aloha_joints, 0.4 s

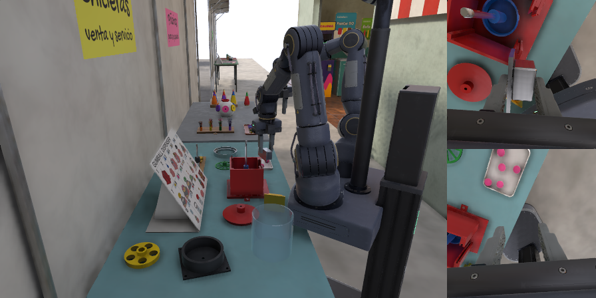R joints -20 11 -18 97 -18 73 32, 420 -261 299, 0 0 -100, -43 -90 0, 45. L joints -60 26 -27 115 -6 53 3, 329 28 213, 0 0 -100, -58 -81 0, 34. Torso joints 501. Base. Camera -238 1058 641, 57 -75 -34, -80 -60 -2
[-1.054, 0.456, -0.471, 2.006, -0.109, 0.929, 0.058, 0.31, -0.341, 0.196, -0.321, 1.700, -0.306, 1.274, 0.559, 0.41, 0.501, 0.000, 0.000, 0.000]

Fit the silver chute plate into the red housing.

[-0.964, 0.604, -0.361, 1.876, -0.103, 0.903, -0.185, 0.00, -0.341, 0.196, -0.321, 1.700, -0.305, 1.274, 0.559, 0.41, 0.501, 0.000, 0.000, 0.000]
